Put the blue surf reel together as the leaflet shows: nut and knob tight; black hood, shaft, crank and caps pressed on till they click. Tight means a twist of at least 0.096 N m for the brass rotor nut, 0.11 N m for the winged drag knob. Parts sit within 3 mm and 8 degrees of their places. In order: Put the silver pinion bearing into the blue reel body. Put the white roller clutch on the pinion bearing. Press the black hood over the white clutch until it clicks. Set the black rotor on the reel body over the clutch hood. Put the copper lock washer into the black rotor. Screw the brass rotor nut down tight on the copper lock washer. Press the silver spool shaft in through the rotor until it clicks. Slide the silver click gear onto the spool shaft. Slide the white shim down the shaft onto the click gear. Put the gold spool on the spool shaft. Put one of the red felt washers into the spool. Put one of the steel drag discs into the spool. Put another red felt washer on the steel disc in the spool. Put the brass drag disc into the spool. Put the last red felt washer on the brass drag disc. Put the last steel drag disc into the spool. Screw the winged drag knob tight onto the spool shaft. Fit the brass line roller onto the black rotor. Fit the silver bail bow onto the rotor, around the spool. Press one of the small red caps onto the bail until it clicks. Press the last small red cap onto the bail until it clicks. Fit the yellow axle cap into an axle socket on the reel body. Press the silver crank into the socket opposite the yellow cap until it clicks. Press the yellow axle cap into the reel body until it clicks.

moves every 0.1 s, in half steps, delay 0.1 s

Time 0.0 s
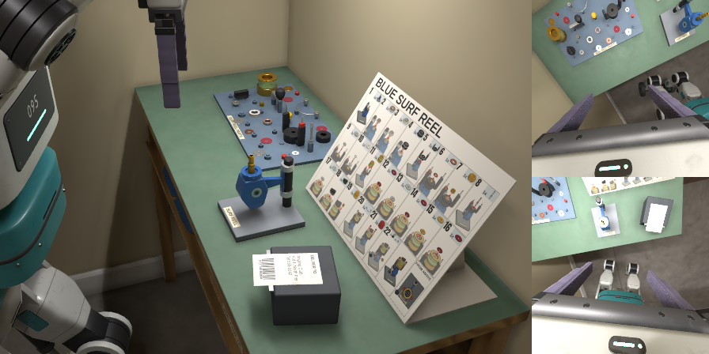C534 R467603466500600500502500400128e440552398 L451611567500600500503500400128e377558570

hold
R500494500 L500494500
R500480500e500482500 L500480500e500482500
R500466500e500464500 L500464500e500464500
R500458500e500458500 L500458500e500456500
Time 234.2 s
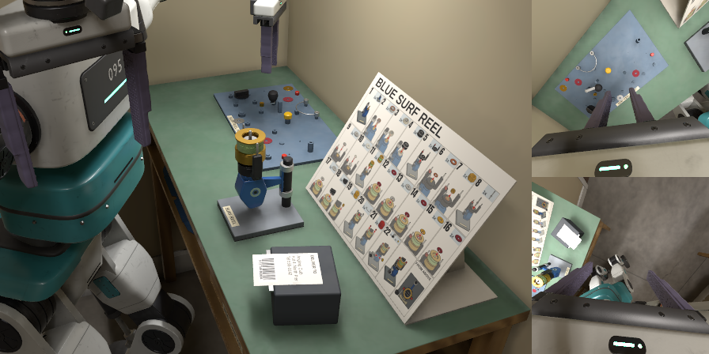C534 R451591392500600500422500438128e406560344 L508647585499600499474499403042e440600606

L532540590502486498500
L533544587502486498500
L532548583502486500500
L533556577504486499500
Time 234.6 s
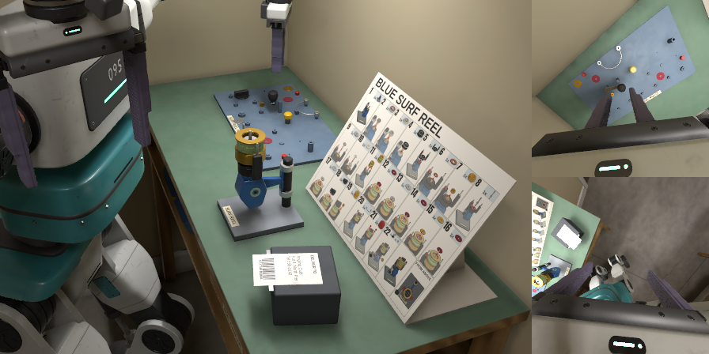C534 R451592392500600500422500438128e406560344 L515657607499600499486499401042e441599606

L534566569504486497500
L530574559502486498500
L525578546502486498500
L518574529502488498500
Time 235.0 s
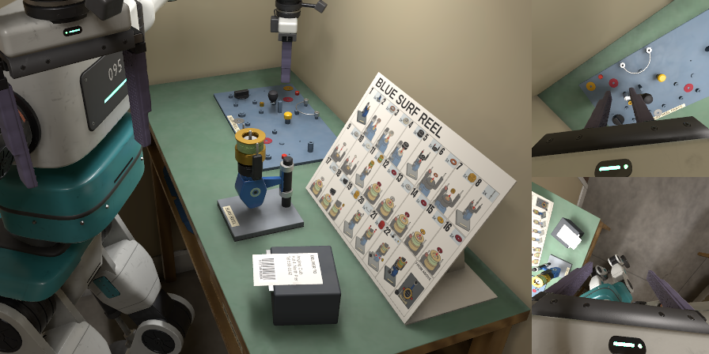C534 R452592392500600500422500438128e406560344 L520673621499600499497499400042e448599605

L513564514502490500500
L509548504
L504532501502498498500
L502516500
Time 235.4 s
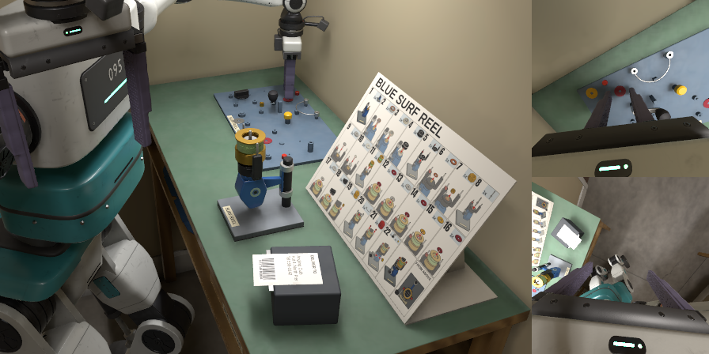C534 R452592392500600500422500438128e406560344 L522684623499600500502500400042e451600604

hold
hold
L500500500
hold
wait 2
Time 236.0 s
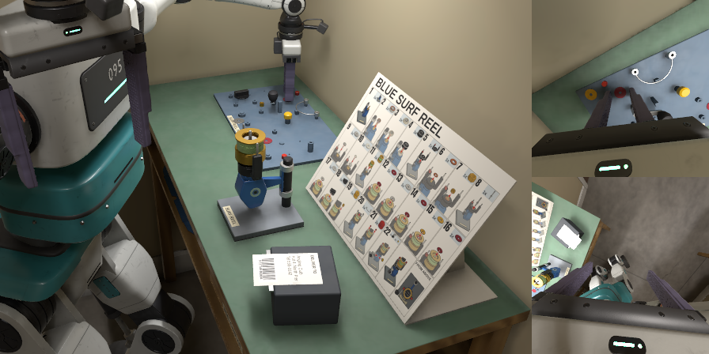C534 R452592392500600500422500438128e406560344 L522685623500600500502500400042e451600604

Re493496503 L500512500
L498520500
L498516500
hold
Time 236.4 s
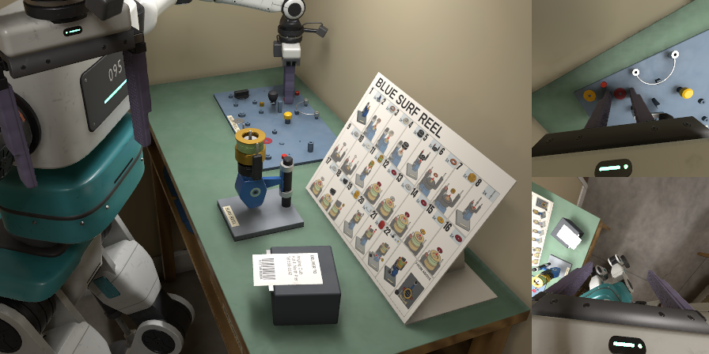C534 R452592392500600500422500438128e405560344 L522688623500600500502500400042e452601604

hold
hold
L500502500500500500460
L500502500500500500460
L500502500500500500460
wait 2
L502502500500500500490
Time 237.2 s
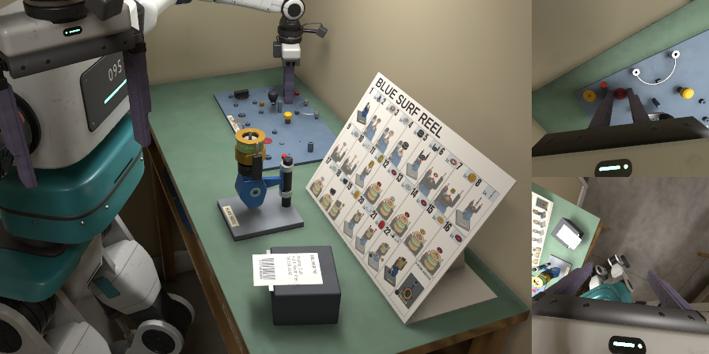C534 R451592392500600500422500438128e405560344 L522688623500600500502500400028e452601604

L502488498500500500490
L501466496500500500490
L501444482
L502430459
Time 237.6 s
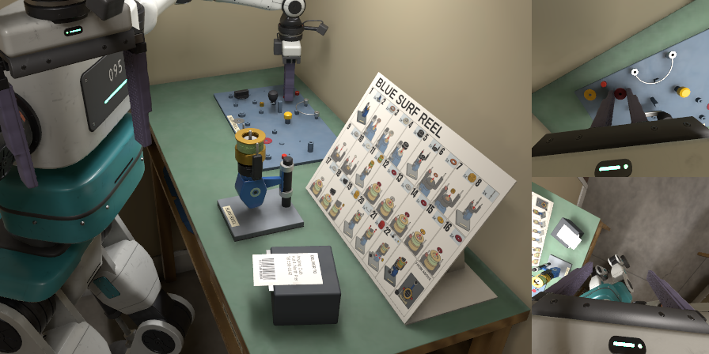C534 R452592392500600500422500438128e405560345 L522682622500600500502500400028e450600605

L504430438
L501438422
L500446414498502502500
L499450409498508502500
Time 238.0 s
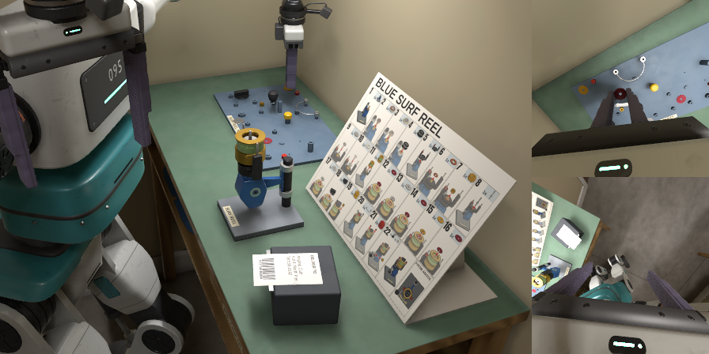C534 R452592392500600500422500438128e405560345 L523669609500600501502501400028e447599605

L496454405498514500500
L494458405498516500500
L492462406498518500500
L492464404498520502500
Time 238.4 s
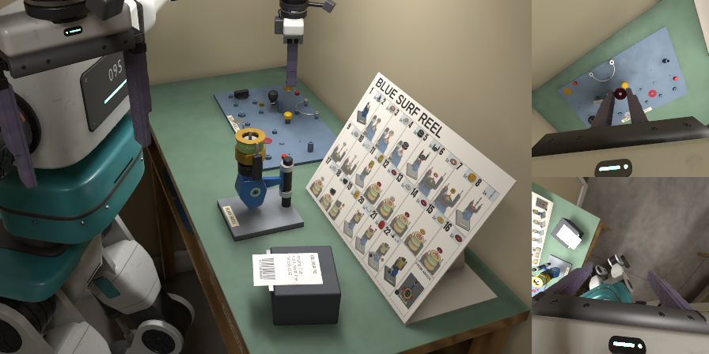C534 R451592392500600500422500438128e405560345 L521657586501600501492501400028e449599605

L491464402498520502500
L487466403498518500500
L485468403498518500500
L483468401498518502500
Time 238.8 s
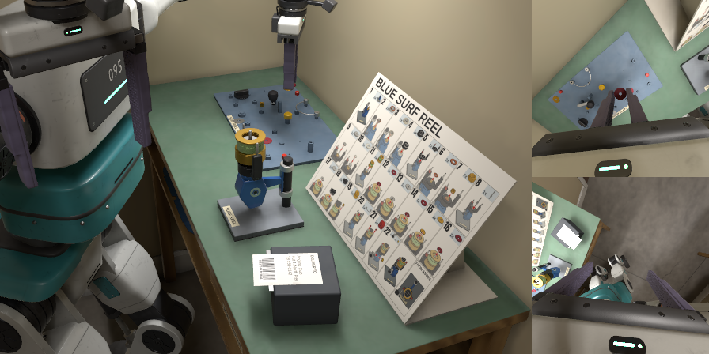C534 R452592392500600500422500438128e405560345 L519649565501600501477501403028e457598602

Re500498500 L483470401498518502500e551486480
L481472404498520500500
L477472405498520500500
L475474403498518500500
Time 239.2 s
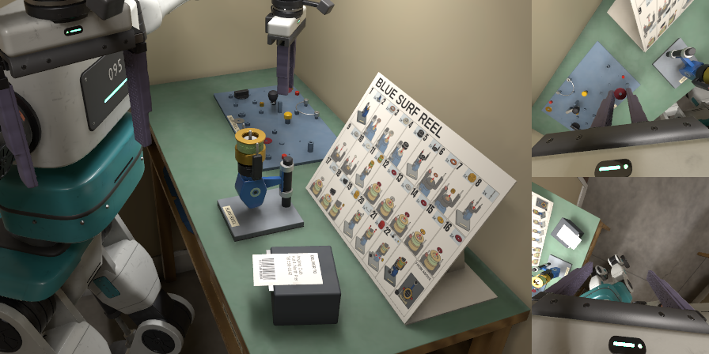C534 R452592392500600500422500438128e405560344 L514643543500600501463501407028e470595597

L475474403498518500500
L473476403498518502500
L471478404498518502500e563476447
L469480404498518500500e561472437
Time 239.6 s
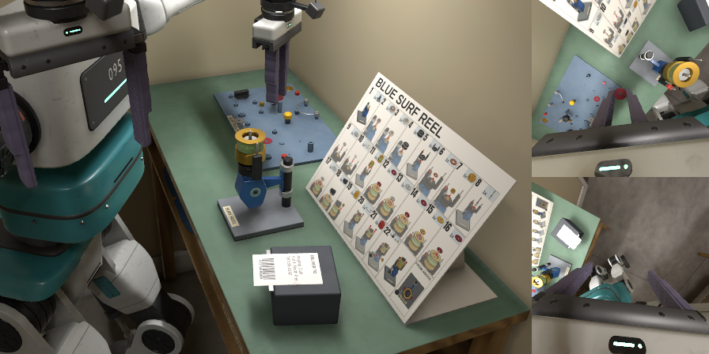C534 R452592392500600500422500438128e405560344 L509638524500600500452500412028e481593589

L467482404498518500500e558476434
L466486407498518500500e554476431
L468492419498516500500
L471500432498514500500
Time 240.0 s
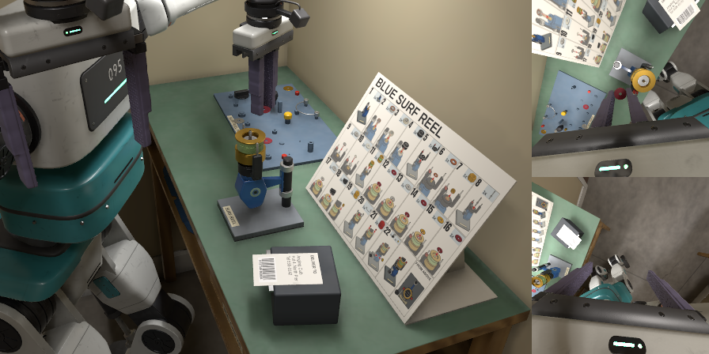C534 R452591392500600500422500438128e405559344 L501633500500600501439501421028e497586570

L476508450498512500500
L486514470
L493512487500504500500
L497506496
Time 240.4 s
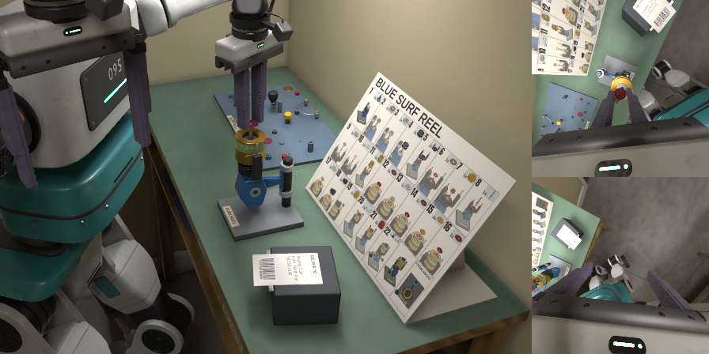C534 R452592392500600500422500438128e405560344 L496635491500600500433500425028e500585563

hold
hold
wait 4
L502500498
L504502497
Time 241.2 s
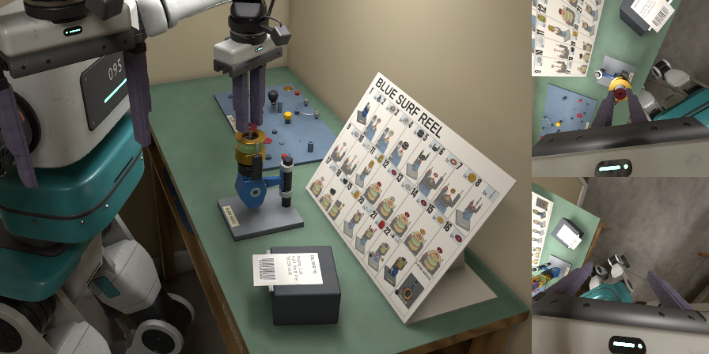C534 R452592392500600500422500438128e405560344 L496636490500600500433500426028e501586563

L504504497498500502500
L502504498
L500506500500500500500
L500510500
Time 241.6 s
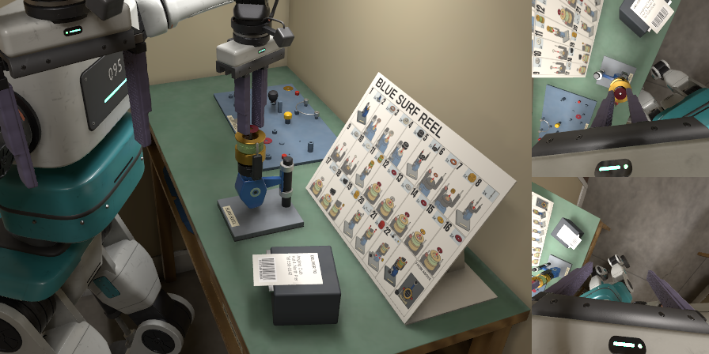C534 R452592392500600500422500438128e405560344 L497636490499600499433499426028e501586563

L500512500
L498512500
L500500500
hold
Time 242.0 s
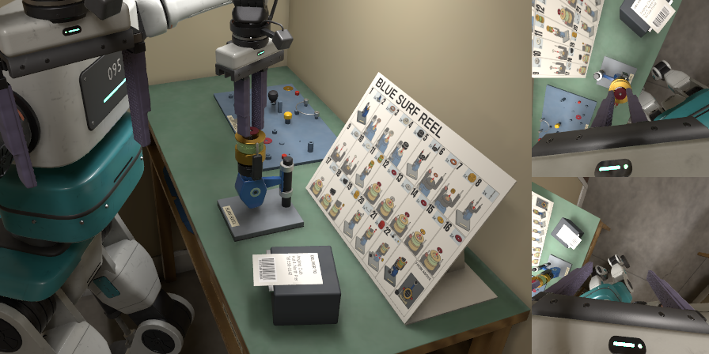C534 R451592392500600500422500438128e405559344 L497637490500600500433500426028e501587563

hold
hold
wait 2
L498498500
L498494500
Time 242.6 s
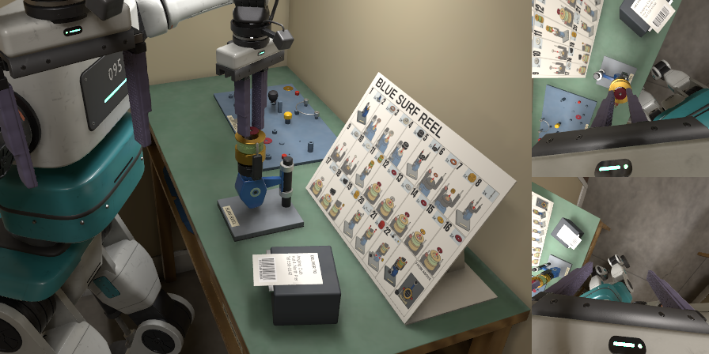C534 R452592392500600500422500438128e405560344 L497637490499600500433499426028e501587563

hold
hold
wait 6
L500502502
L500504502
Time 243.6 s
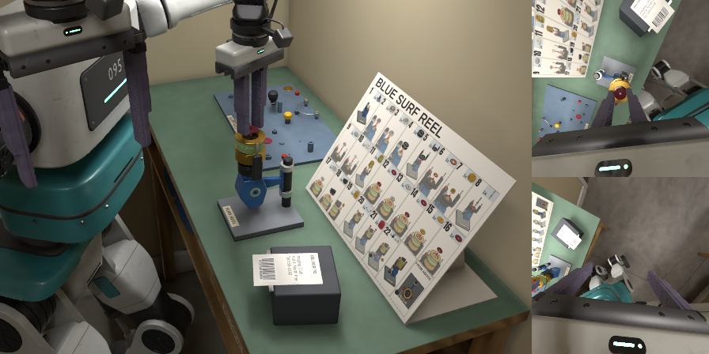C534 R452592392500600500422500438128e405560344 L497637490500600500433500426028e501586563

L500508500
L500510500
L500510500
L500512500
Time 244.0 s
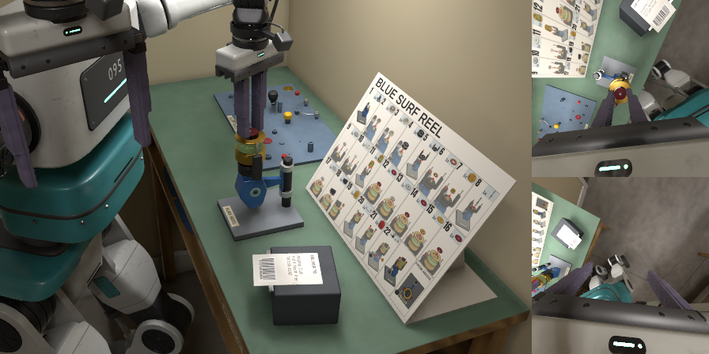C534 R452592392500600500422500438128e405560344 L497638490499600500433500426028e501587563

L500508500
L500504500500500498500
hold
hold
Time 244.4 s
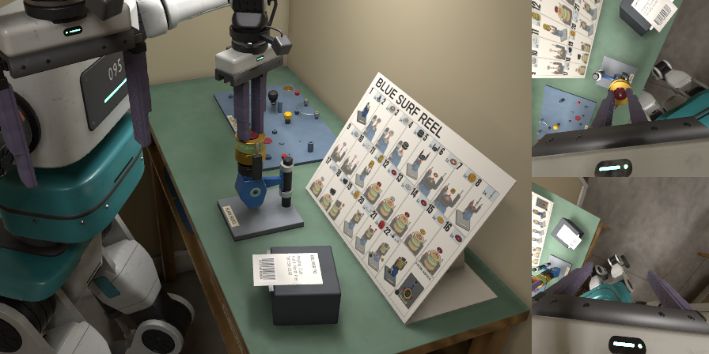C534 R452592392500600500422500438128e405560344 L497640490500600500433500426028e501588564

L500498500500500500510
L500498500500500500509
L500500500
hold
hold
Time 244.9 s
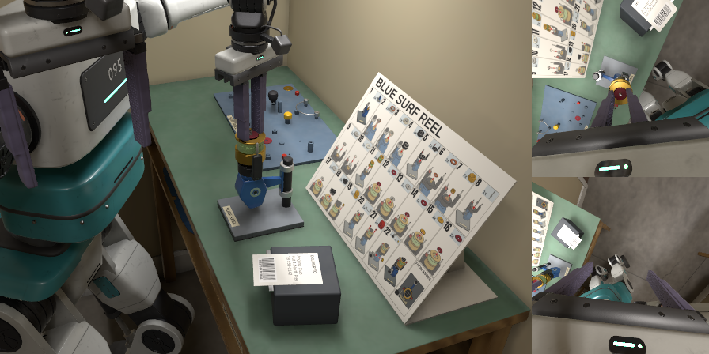C534 R452592392500600500422500438128e405560344 L497640490500600500433500426028e501588564

hold
hold
L499490504
L498474513
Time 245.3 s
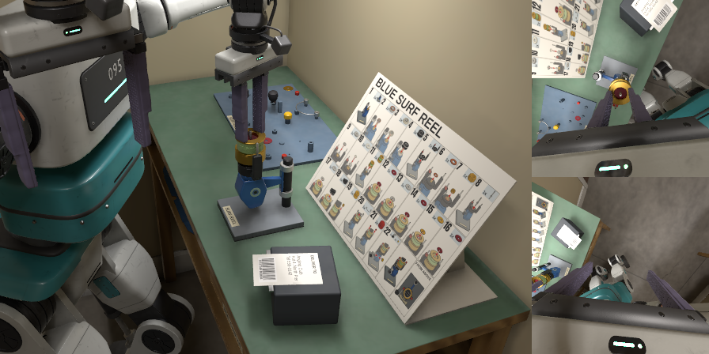C534 R452592392500600500422500438128e405560344 L497639490500600500433500426037e501588564

L499470535
L498480562
L498492584
L499500600
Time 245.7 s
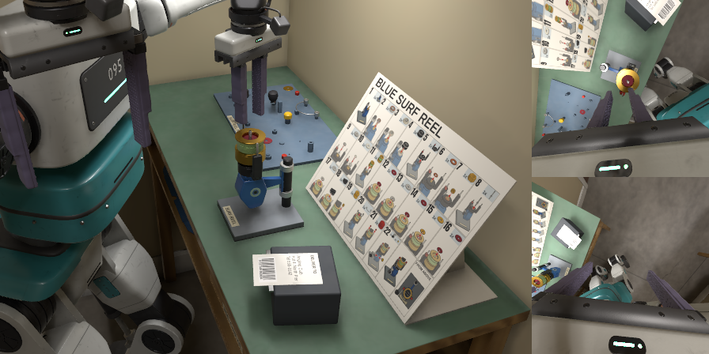C534 R452592392500600500422500438128e405560344 L496634500501600499433500426037e496587571

L502508606
L502512607502498502500
L504516605502496502500
L508520604502494500504
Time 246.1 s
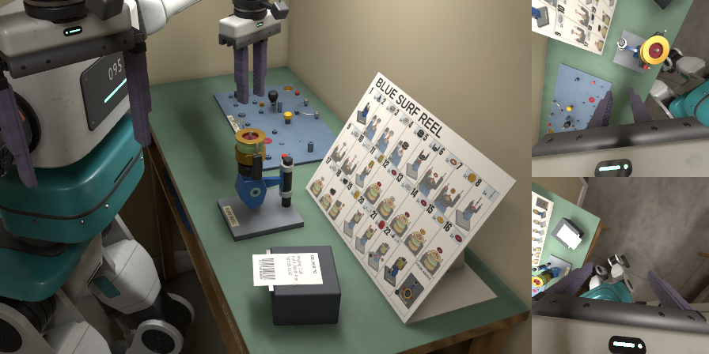C534 R452592392500600500422500438128e405560344 L497636524500600499433499425037e479593590

L510522604502492500500
L510522604502490500500
L512524604502490500500
L514528603502492500500
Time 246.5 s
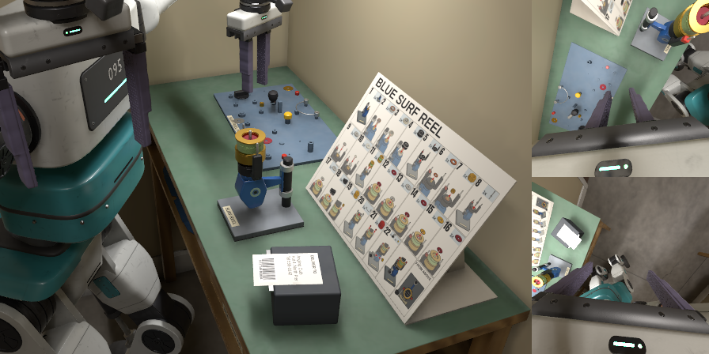C534 R452592392500600500422500438128e405560344 L499641547500600499438499421041e457597603

L516530603502492500500
L518530602502490500500e443508509
L519532600502490500500e456508506
L519532600502492500500e466504505
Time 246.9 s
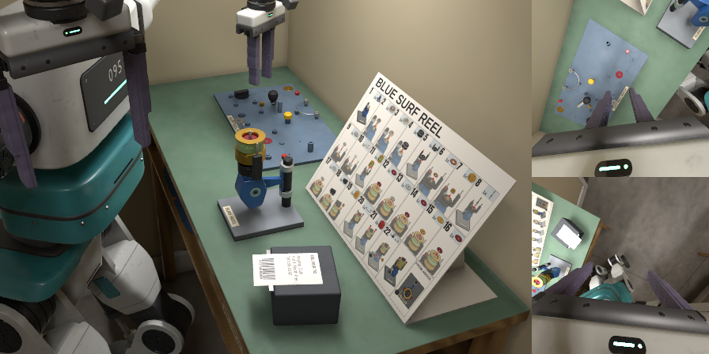C534 R451592392500600500422500438128e405560345 L503649573499600499445499417041e438599606

L521534600502492500500e474500503
L523536597502492498500e486500501
L527538597502490498500e496500501
L527540597502490500500e506500501
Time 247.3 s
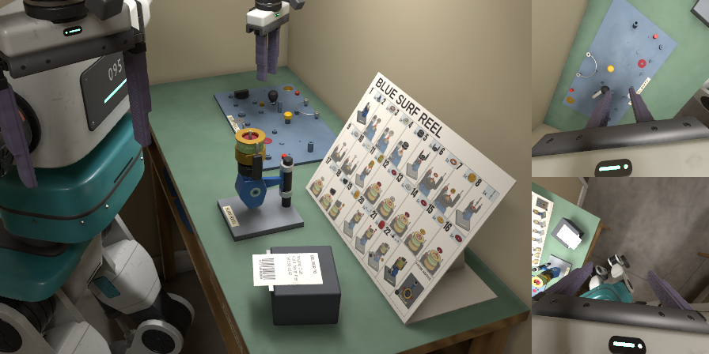C534 R452592392500600500422500438128e405560344 L507656593499600499449499414041e434599607

L528542594502492500500
L530544592502492498500
L532546592502492498500
L534548591502492498500
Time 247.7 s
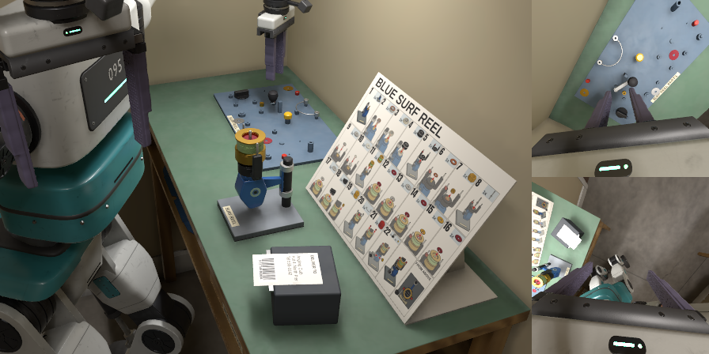C534 R451592392500600500422500438128e405560344 L513667617499600499456498410041e439599606

L536550589504490499500
L536552583504490499500
L534550571502492498500
L527546556502494498500
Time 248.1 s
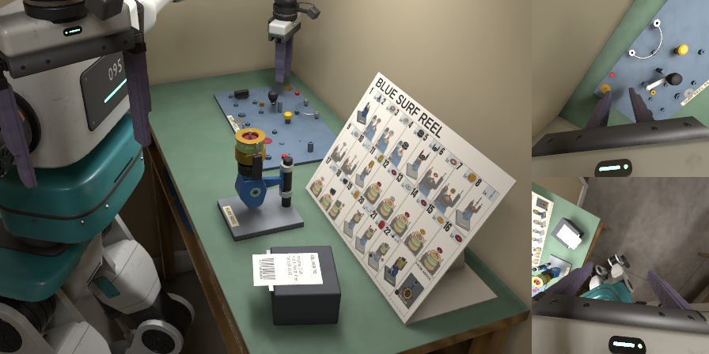C534 R452592392500600500422500438128e405560344 L520678635499600499462498408041e453600604

L522538539
L516532519502496500500
L510520508
L507508503
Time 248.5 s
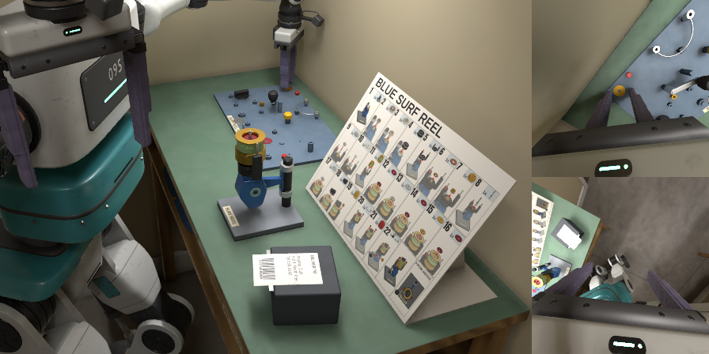C534 R452592392500600500422500438128e405560344 L522684641499600499464499407041e461602601

hold
hold
hold
hold
hold
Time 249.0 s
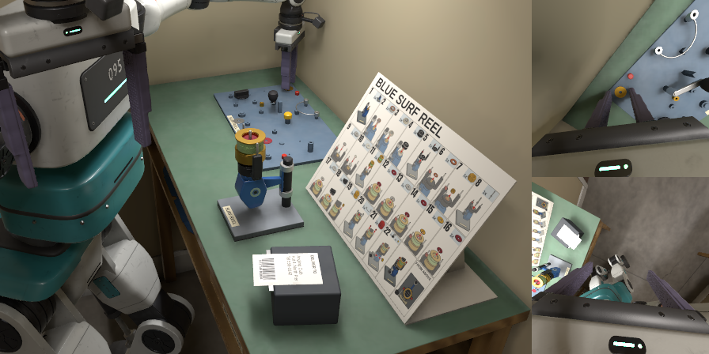C534 R452592392500600500422500438128e405560344 L523685641499600500464499407041e462603601

L500510500502500498500
L502520498
L500516498
hold
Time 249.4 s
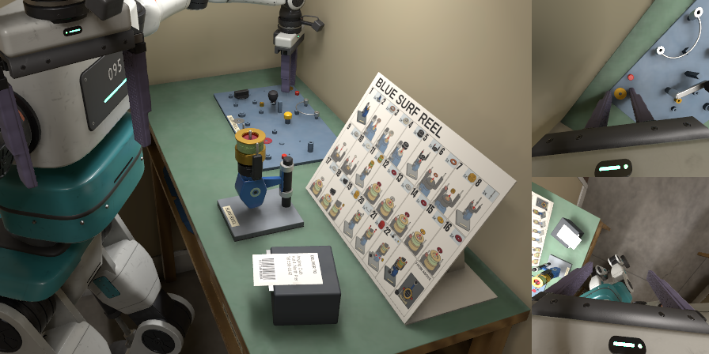C534 R452592392500600500422500438128e405560344 L523688641500600500464500407041e461603601

hold
L500502500500500500460
hold
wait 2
L500502502
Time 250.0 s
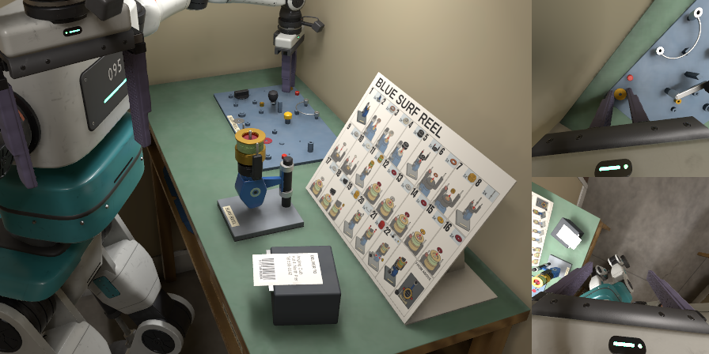C534 R451592392500600500422500438128e405560344 L523688640500600500464500407028e461603601

hold
L500498502
L500476498500502500500
L500452488
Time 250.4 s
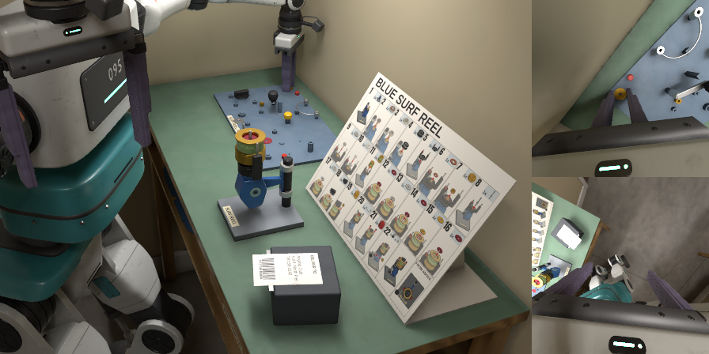C534 R452592392500600500422500438128e405560344 L523687641500600500464500407028e461603601

L493440465500504500500
L488438439500506502500
L485446421498506502500
L484454409498506500500
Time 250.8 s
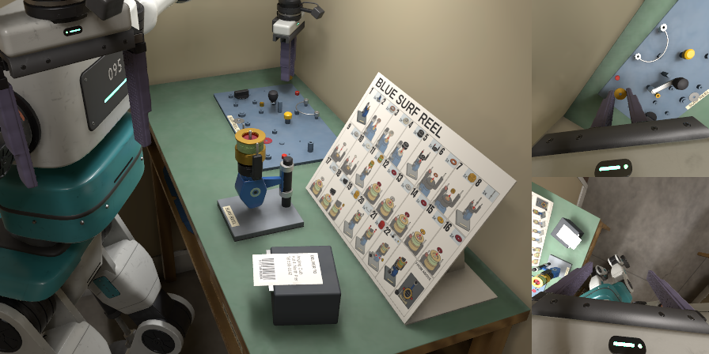C534 R451592392500600500422500438128e405560344 L521674631500600501461501408028e452600604

L483460403498506500500
Re500500500 L483466401496508503500e472504503
L483470399496508503500
L483470399498506500500
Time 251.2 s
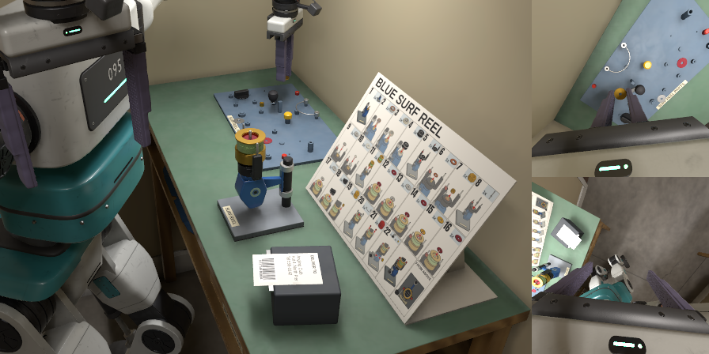C534 R451592392500600500422500438128e405559344 L518665610501600501456501410028e443599606

L481472400498506502500
L483472399496508503500
L484474397496508501500
L482474398498506500500
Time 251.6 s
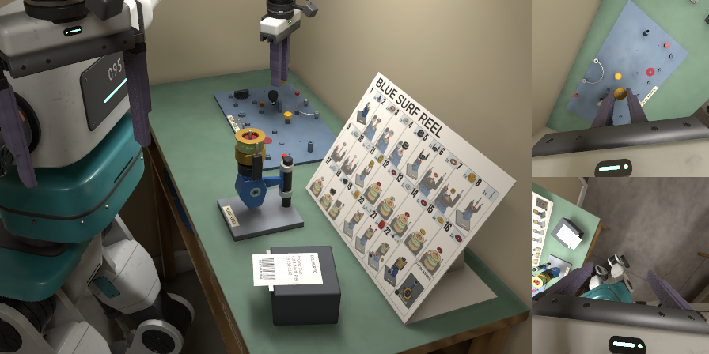C534 R452592392500600500422500438128e405559344 L513658585501600501451501413028e441599606

L482472398498506502500
L484472397496508503500
L482474398496508503500
L482474398498506502500
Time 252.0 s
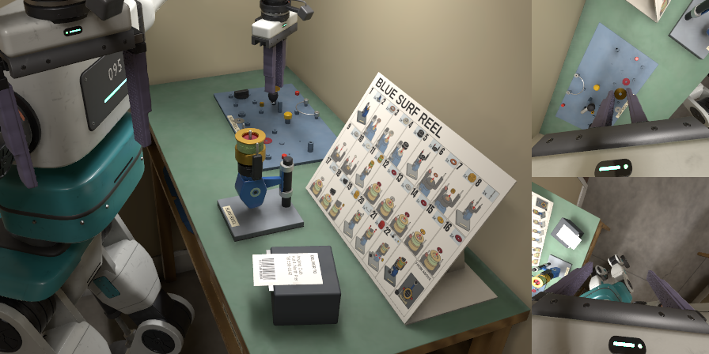C534 R452592392500600500422500438128e405559344 L510652565501600501447501415028e446598605

L483472399498506502500
L483472399498508500500
L483472399498508500500e572486470
L483472399498506502500e578476462
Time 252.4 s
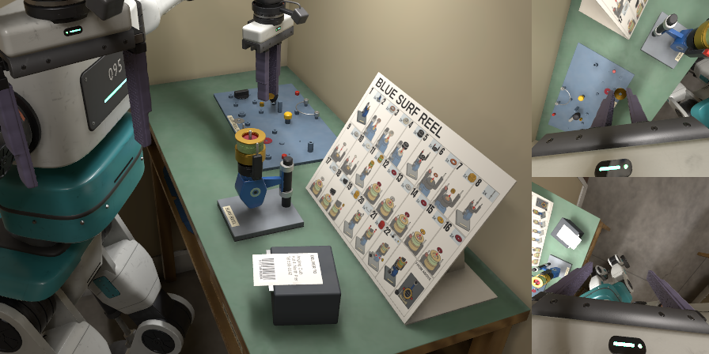C534 R452591392500600500422500438128e405559344 L505645540501600501442501419028e464597600

L485474399498506502500e583474453
L483474399498508500500e581476446
L483474399498508500500e580480440
L483474401498506500500e576476430
